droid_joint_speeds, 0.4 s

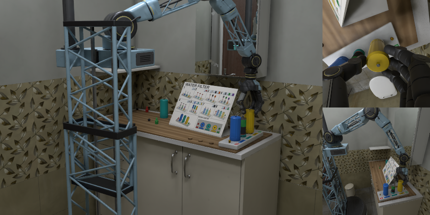R joints 33 64 0 85 0 32 0, 687 -405 1032, 0 1 -100, 84 -55 0, 49, tips 0 -33 175, 30 25 177, 0 40 178, -30 25 176. Torso joints 853. Base. Camera -1356 -1179 1493, 81 54 -20, 56 -83 0

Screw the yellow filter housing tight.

[-0.26, 0.03, -0.38, -0.01, 0.62, 0.05, 1.47, 0.78, 0.000, 0.000, 0.000, 0.000, 0.000, 0.000, 0.000, 0.000, 0.000, 0.000, 0.000, 0.000, 0.001, 0.000, 0.000, 0.000]
